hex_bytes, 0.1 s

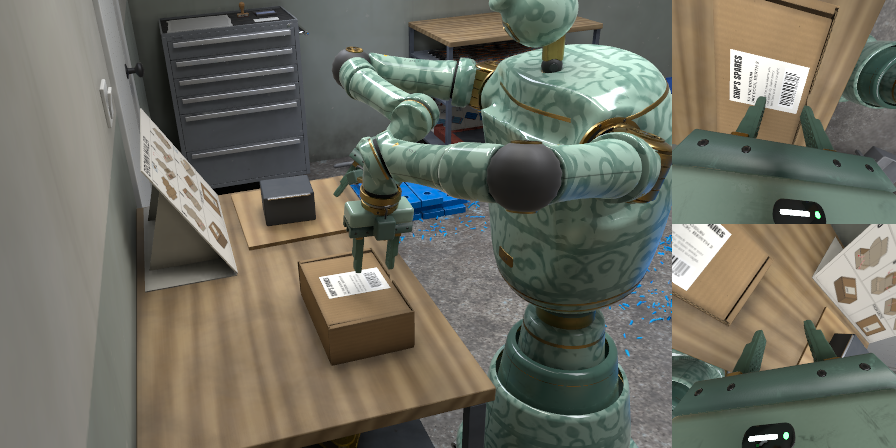R -2 579 1215, -62 78 -7, -74 -55 40, 54. L 32 615 1031, -11 99 8, 96 8 26, 49. Base. Camera 736, -3 46 89, 100 6 0

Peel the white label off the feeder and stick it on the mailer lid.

8008008008008008006F771B7D879380080080068B800800800
